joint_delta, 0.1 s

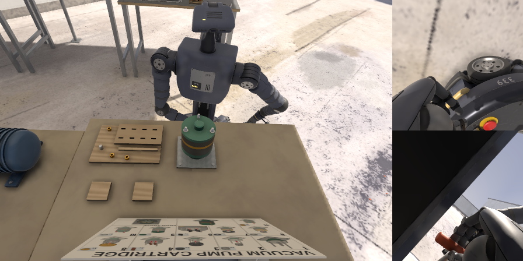R joints 4 6 -93 78 94 -51 -108, -89 163 370, -51 43 -74, -64 39 67, 13, tips 14 33 124, 22 61 125, 4 61 125, -12 59 122, -27 59 110. L joints -24 47 -110 57 -113 -62 -46, -142 291 288, 43 -88 -22, 10 -20 97, 0, tips 15 -36 125, 16 -57 125, 6 -43 74, -10 -40 66, -22 -39 60. Torso joints 387. Base. Camera 1024 144 1490, -65 -11 -75, -23 97 6

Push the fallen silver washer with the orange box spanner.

R494486536433582428398488t500514495i499492497m501496499r500497499l501500500 Lt500500500i500499500m500500500r500500500l500500500 B500500500
